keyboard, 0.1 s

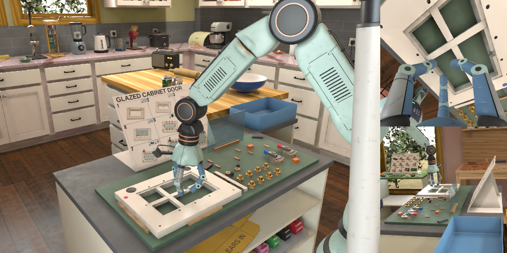R -15 515 833, -7 100 -3, 39 6 92, 33, tips 0 -24 147, 21 13 147, -21 12 147. Base. Camera 586, 0 35 94, 100 0 0

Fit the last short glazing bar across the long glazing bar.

> d5 w3 q4 j1
